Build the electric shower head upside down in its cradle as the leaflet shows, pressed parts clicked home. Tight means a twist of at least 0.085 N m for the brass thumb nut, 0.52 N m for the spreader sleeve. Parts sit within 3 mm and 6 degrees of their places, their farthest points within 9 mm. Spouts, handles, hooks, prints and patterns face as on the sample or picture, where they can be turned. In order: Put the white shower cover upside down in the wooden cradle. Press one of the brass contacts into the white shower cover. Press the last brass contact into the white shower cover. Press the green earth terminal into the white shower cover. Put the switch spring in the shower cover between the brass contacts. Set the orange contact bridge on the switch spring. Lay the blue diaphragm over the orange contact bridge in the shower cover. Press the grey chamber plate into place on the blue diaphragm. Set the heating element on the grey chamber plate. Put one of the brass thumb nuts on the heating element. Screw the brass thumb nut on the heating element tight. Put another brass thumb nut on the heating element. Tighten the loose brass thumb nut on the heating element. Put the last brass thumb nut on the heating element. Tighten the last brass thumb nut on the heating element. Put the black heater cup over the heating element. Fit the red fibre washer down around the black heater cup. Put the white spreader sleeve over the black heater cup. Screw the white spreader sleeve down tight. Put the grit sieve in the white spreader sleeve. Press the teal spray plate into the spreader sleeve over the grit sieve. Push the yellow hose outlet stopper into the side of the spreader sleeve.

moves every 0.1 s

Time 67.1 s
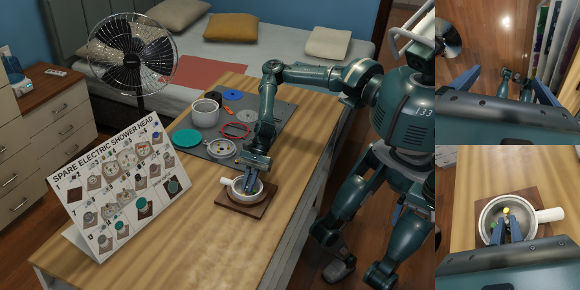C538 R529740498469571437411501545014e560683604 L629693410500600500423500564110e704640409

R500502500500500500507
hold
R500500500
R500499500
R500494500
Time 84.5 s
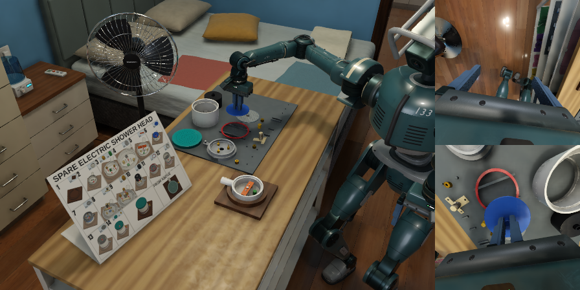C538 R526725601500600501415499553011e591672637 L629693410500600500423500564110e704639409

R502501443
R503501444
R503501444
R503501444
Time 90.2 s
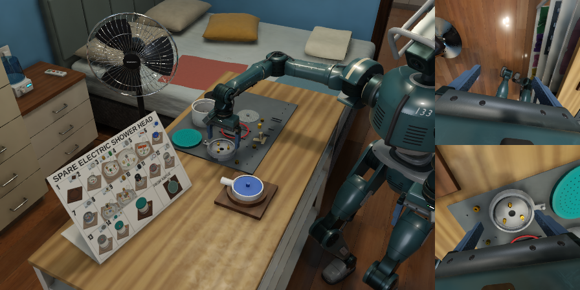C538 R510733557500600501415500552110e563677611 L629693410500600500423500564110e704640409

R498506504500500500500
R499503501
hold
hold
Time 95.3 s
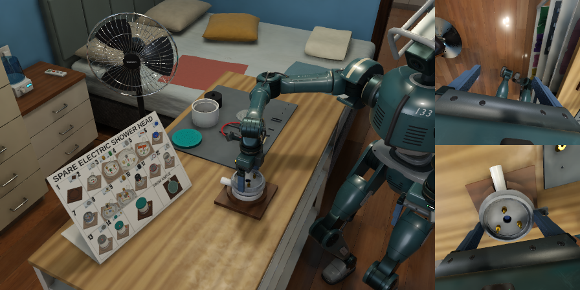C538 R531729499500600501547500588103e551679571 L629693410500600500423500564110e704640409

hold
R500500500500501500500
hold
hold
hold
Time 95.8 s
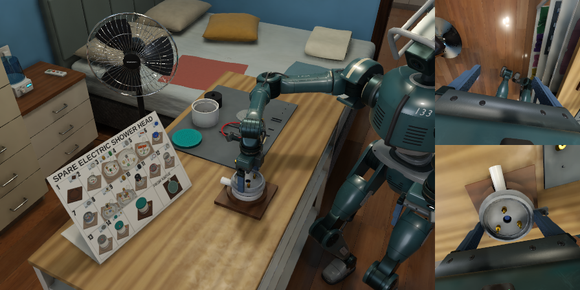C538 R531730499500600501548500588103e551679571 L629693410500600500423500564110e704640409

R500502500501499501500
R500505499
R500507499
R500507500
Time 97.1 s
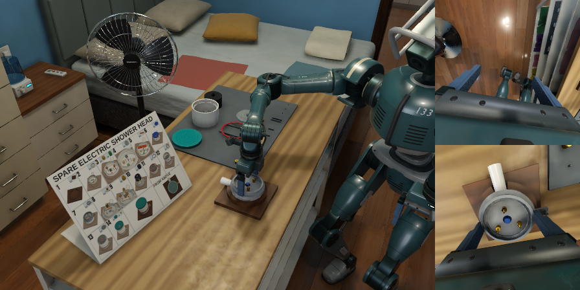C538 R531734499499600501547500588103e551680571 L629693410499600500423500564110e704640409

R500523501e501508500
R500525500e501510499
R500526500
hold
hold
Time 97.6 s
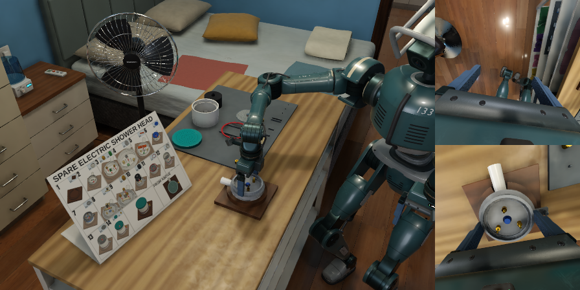C538 R531734499498600501547500588103e551680570 L630693411499600500423500564110e704639409

R500521500
R500516500
R500509500
R500502500
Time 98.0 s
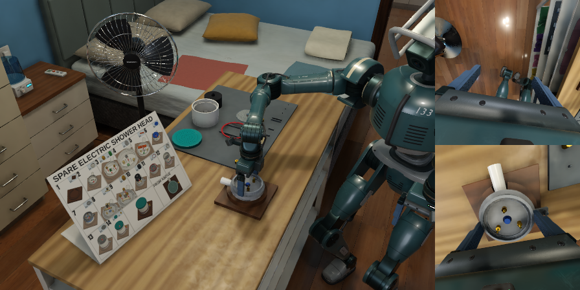C538 R531734499499600501547500588103e551680571 L629693410500600500423500564110e704639409

R500497500
R500494500
hold
hold
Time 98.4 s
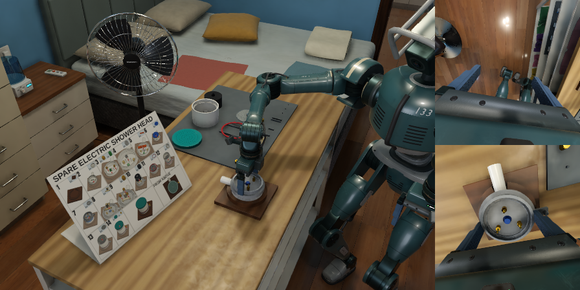C538 R531733499499600501547499588103e551680571 L629693410500600500423500564110e704639409

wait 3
R500501500
R500503500
R500503500
R501501500500500500510
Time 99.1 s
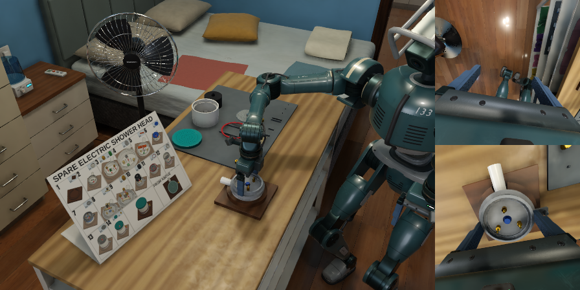C538 R530733499499600501547499588103e551680571 L629693410500600500423500564110e704639409

R501500500
hold
hold
R500500500
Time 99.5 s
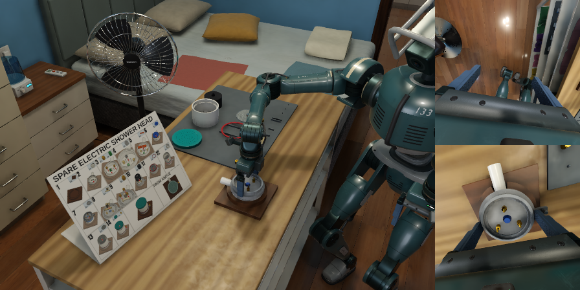C538 R531733499499600501547499588110e551680571 L629693410500600500423500564110e704639409

R500495500
R500489500
R500482501
R500478505500499500500
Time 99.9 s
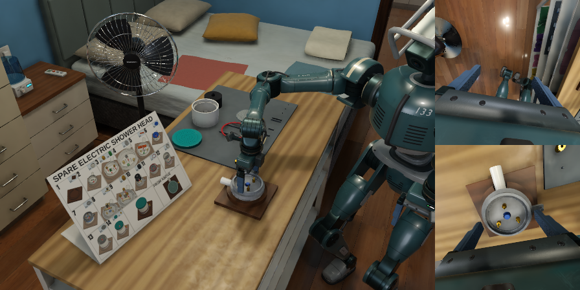C538 R531728499499600501547499588110e551678571 L629693410500600500423500564110e704639409

R503480516
R506486528500498500460
R509493540500497500460
R511498548500497500460
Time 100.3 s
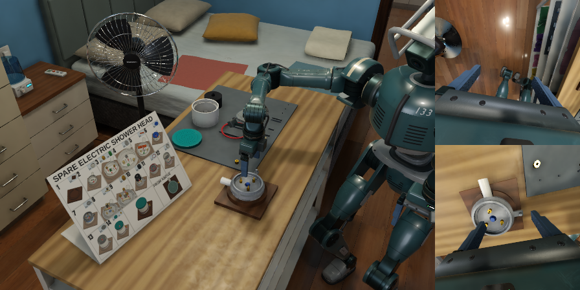C538 R533723510499600501544500590097e552676582 L629693410500600500423500564110e704639409

R512502551500497499460
R511504551500497499460
R511506550500496499460
R511507550501496499460
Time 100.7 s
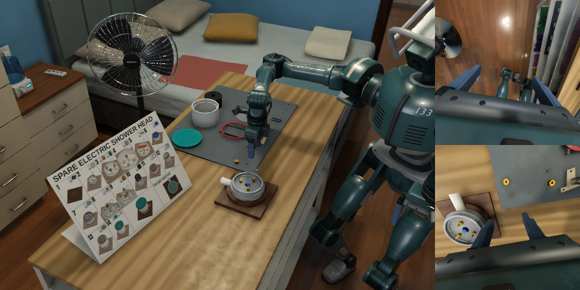C538 R538725535499600501539500592056e559676603 L629693410500600500423500564110e704639409

R511507551501497499500
R511507550500497500500
R512508551500497500500
R511509550500497500500
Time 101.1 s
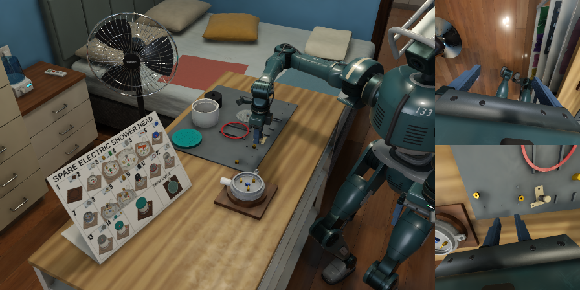C538 R543728556499600501535500594030e572675622 L629693410500600500423500564110e704639409

R510509546500497499500
R509509542500497499500
R508510534e528497522
R506510526500498500500
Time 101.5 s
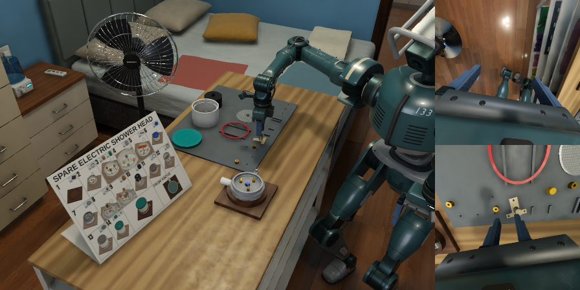C538 R547732572500600500531500595030e586672634 L629693410500600500423500564110e704639409

R503509516
R502507508
R501504502
hold
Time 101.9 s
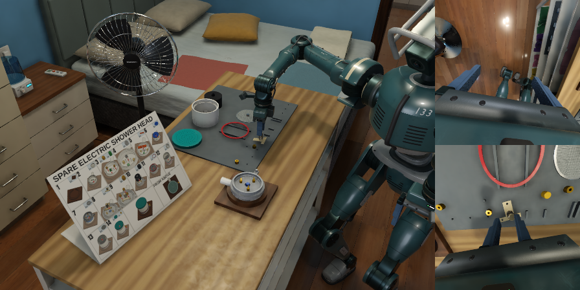C538 R548735576500600500530500595030e590671637 L629693410500600500423500564110e704640409

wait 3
R501500501
R503500501500499500500
R504501501
R503502501500499499500
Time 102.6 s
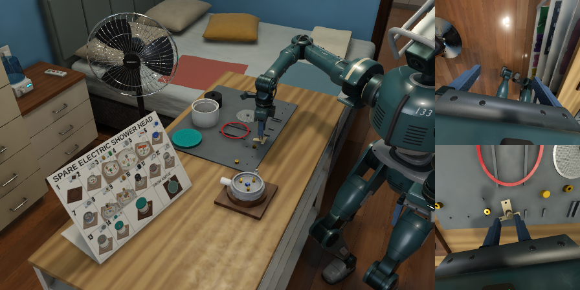C538 R549735576500600500529500596030e591671637 L629693410500600500423500564110e704640409

hold
hold
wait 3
R500504500
R500508500
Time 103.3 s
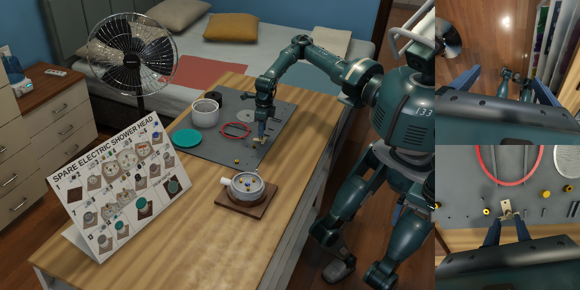C538 R549736576501600500529499596030e591671637 L629693410500600500423500564110e704640409

R500512501500499500500
R500514501
R500512500
R500508500
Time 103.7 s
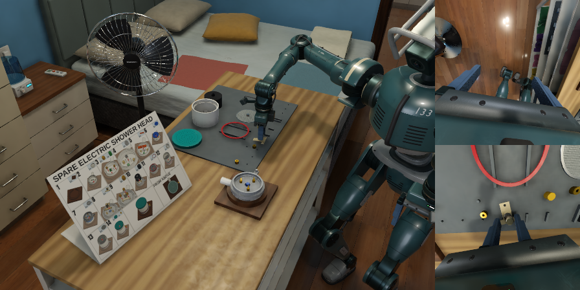C538 R549741576501600500528499596030e590671637 L629693410500600500423500564110e704640409

R500503500
hold
hold
R500500500500500501470
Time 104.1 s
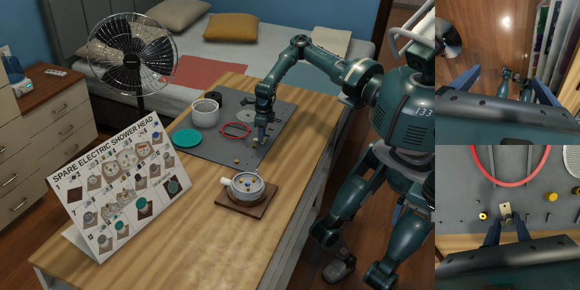C538 R549742576501600500528499596030e590671637 L629693410500600500423500564110e704640409

hold
hold
hold
hold
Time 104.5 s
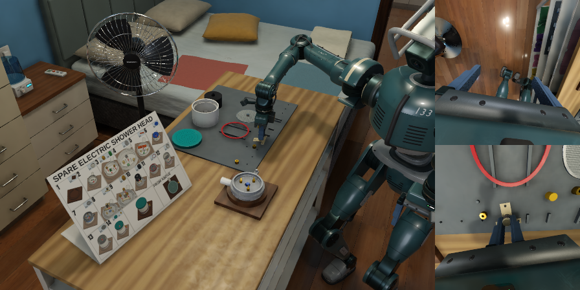C538 R549742576500600500528500596013e590671637 L629693410500600500423500564110e704640409

hold
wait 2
R500494500
R499486499
R498476491
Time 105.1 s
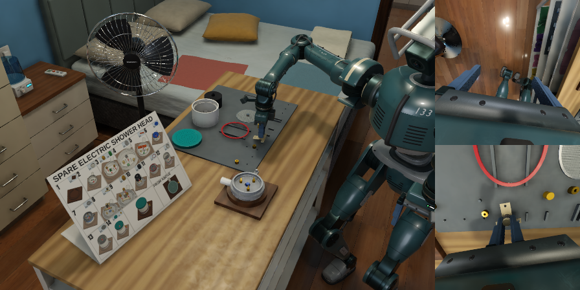C538 R549738576500600500528500596013e591671637 L629693410500600500423500564110e704640409

R496471481
R492472467500501499500
R490476455500503499500
R488482448500503500500
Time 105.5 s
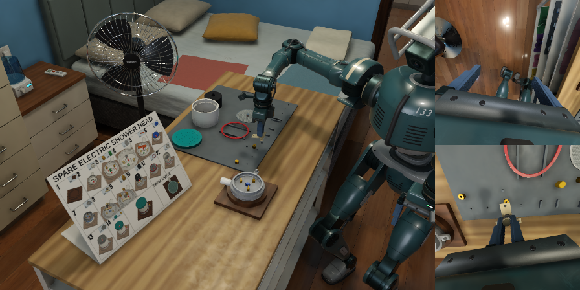C538 R545726561500600500531499595013e580673630 L629693410500600500423500564110e704640409

R488486446500502501500
R488490446500502500500
R487492445500503500500e464502453
R487493445500503500500e469499452
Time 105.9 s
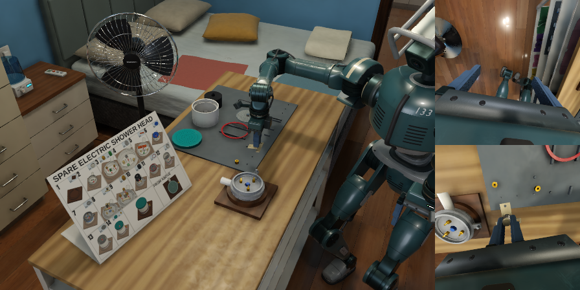C538 R540722537501600501534499594013e563675611 L629693410500600500423500564110e704639409

R488492445500503501500e474499451
R488493445e478500449
R487494446499502501500e482498447
R488496448499503500500
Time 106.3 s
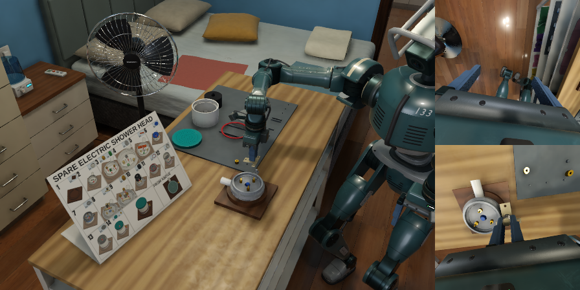C538 R536720517500600501537499593013e554675589 L629693410500600500423500564110e704640409

R489497452
R492501462500502501500
R494505472
R496508485
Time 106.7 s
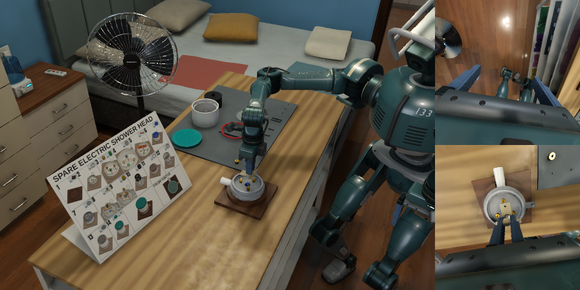C538 R532720499500600501540499592013e551675572 L629693410500600500423500564110e704640409

R498509495
R499506501
R500503501
hold
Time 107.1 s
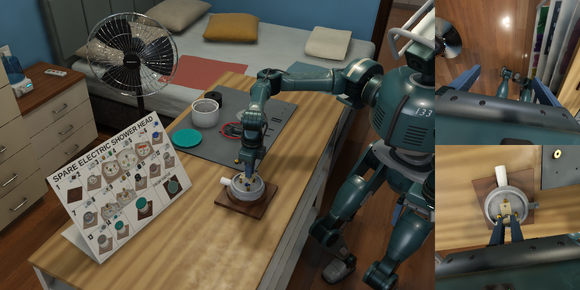C538 R531722499499600501540500592013e551676571 L629693410500600500423500564110e704640409

hold
hold
R500503501
R499506501
R499509500
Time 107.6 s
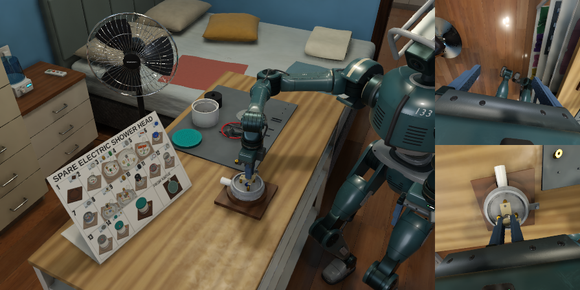C538 R531724499499600501540500592013e551676571 L629693410500600500423500564110e704640409

R500509500
R501510500
R501512500
R500513501
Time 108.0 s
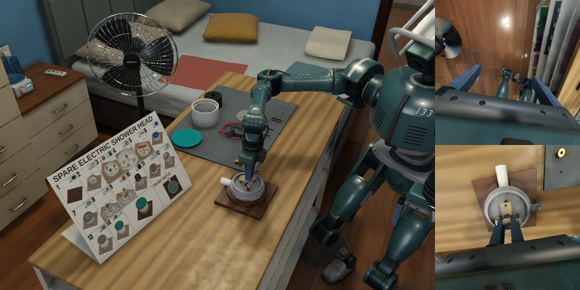C538 R531725498497600500540501592013e551677571 L629693410500600500423500564110e704640409

hold
R500510503
hold
hold
R500506503
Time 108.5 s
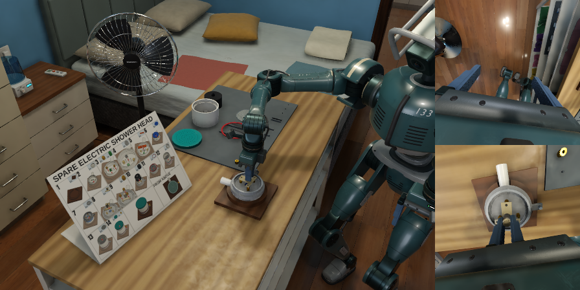C538 R531725498498600500539501592013e551677571 L629693410500600500423500564110e704640409

R499502502
R500501502
R501501501
R502500501
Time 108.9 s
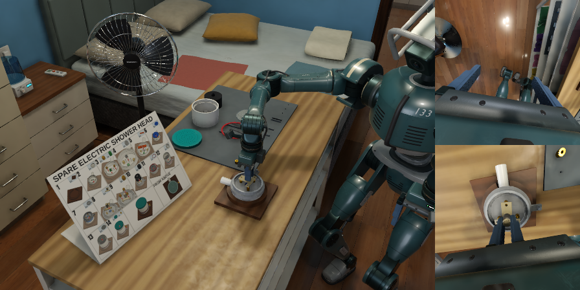C538 R531725499499600501540500592013e551677571 L629693410500600500423500564110e704640409

R502501502
R501501502
R500501502
R499501501
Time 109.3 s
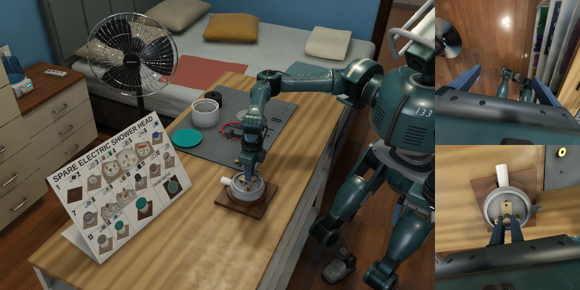C538 R531726499499600500539500592013e551677571 L629693410500600500423500564110e704640409

hold
R499502500
R500502499
R500502500
hold
R501504501
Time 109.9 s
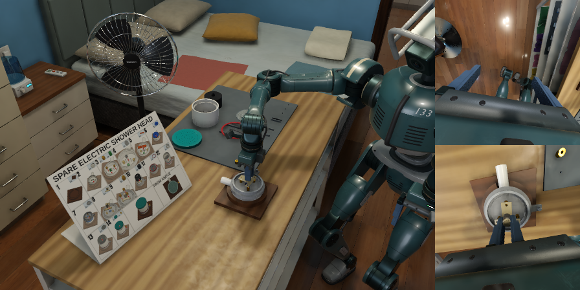C538 R531726499499600500540500592013e551677571 L629693410500600500423500564110e704640409

R501505501
R501507501
R501508500
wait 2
R502505500
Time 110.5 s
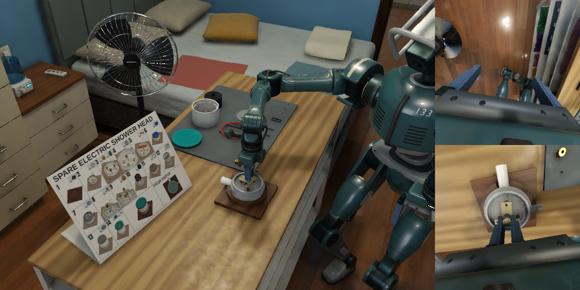C538 R531726499499600500540501592013e551677571 L629693410500600500423500564110e704640409

R502502501
R502501501
R501501502
R500502502
R499502501
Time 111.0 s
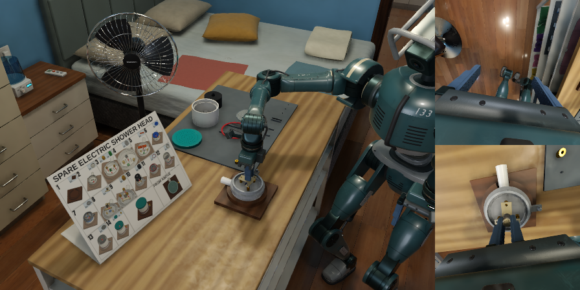C538 R531726499499600500539501592013e551677571 L629693410500600500423500564110e704640409

R499502500
R499502499
R500503499
R501503499
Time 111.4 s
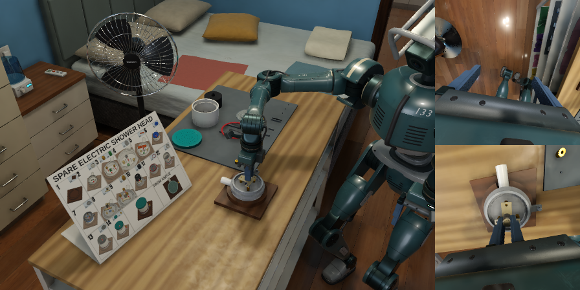C538 R531726499499600500540500592013e551677571 L629693410500600500423500564110e704640409

R502503500
R503503500
R502503501
R501504501
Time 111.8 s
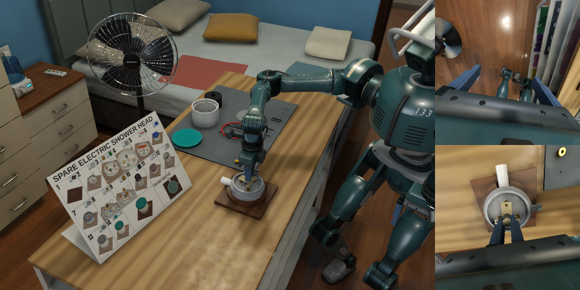C538 R531726499499600500540501592013e551677571 L629693410500600500423500564110e704640409

R500506501
R500508501
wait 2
R500505501
R500502502
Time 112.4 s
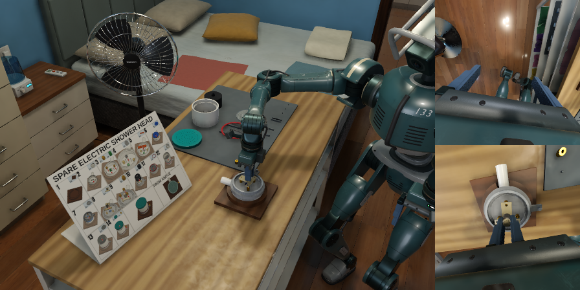C538 R531726499499600500540501592013e551678571 L629693410500600500423500564110e704640409

R500501501
hold
R500502500
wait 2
R501502500
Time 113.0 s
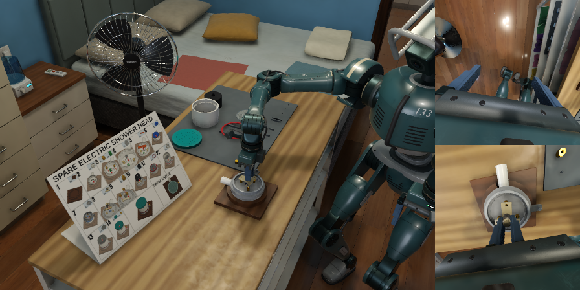C538 R531726499499600500540500592013e551677571 L629693410500600500423500564110e704640409

R501503501
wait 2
R500503501
hold
R500504501
R500506501
R500508501
hold
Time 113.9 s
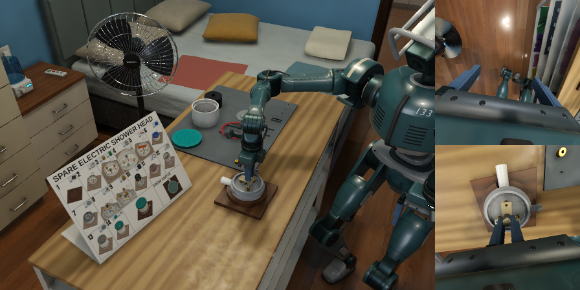C538 R531726499499600500540501592013e551678571 L629693410500600500423500564110e704640409

hold
R499505500
R499502499
R500501498
R502501499
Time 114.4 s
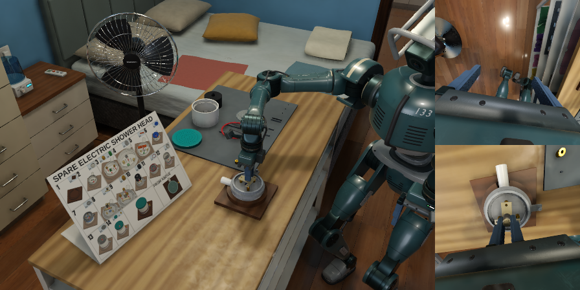C538 R531726499499600501540500592013e551678570 L629693410500600500423500564110e704640409

R503502500
R503502502
R502502503
R500502503
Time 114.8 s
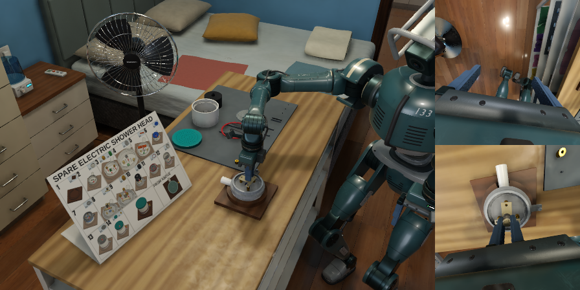C538 R531726499498600500539501592013e551678571 L629693410500600500423500564110e704640409

R499503503
R498503502
R498503500
R499503498
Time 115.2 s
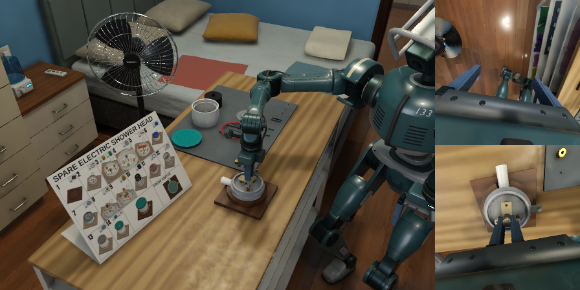C538 R531726499500600500539500592013e551678571 L629693410500600500423500564110e704640409

R500503499
R501504500
R501506501
R501508501
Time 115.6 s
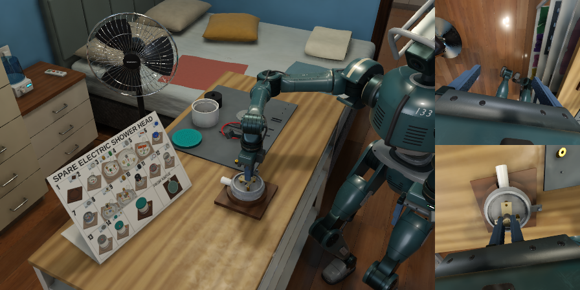C538 R531726499499600500540501592013e551678571 L629693410500600500423500564110e704640409

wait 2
R501503500
R501499500
R501497500501498500500
R501496500501497502500
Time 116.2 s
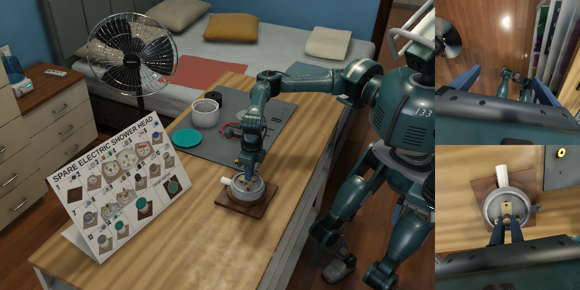C538 R531725499499600501540500592013e551677571 L629693410500600500423500564110e704640409

R501496500501496503500
R500498500501496502500
R499500500500497502500
R500500500500498502500
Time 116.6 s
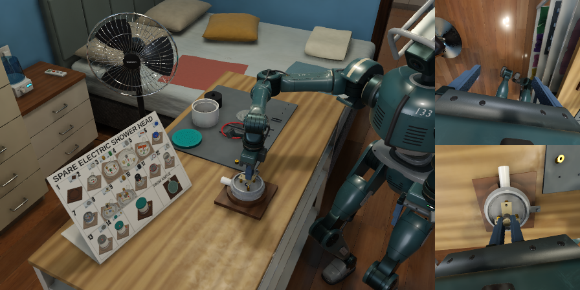C538 R531724499496600502534500594013e551677571 L629693410500600500423500564110e704640409

R500500500500498502500
R500500500501498501500
R500500500501498501500
R500500500500498501500
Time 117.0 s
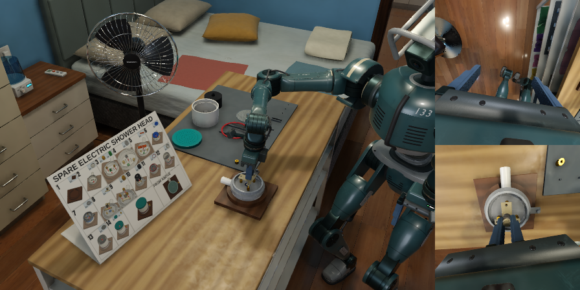C538 R531724499494600503531500595013e551677571 L629693410500600500423500564110e704640409

hold
hold
hold
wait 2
R500500500501501500500
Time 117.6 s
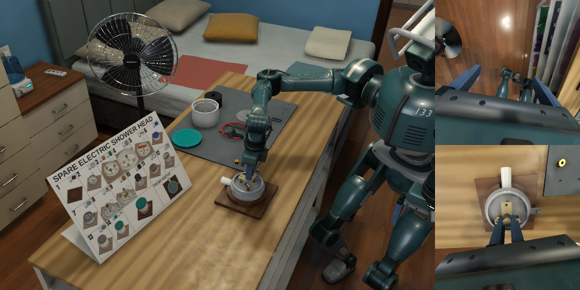C538 R531724499493600502531500595013e551677571 L629693410500600500423500564110e704640409

hold
R500502500500501501500
R500505501
R500507501500501500500
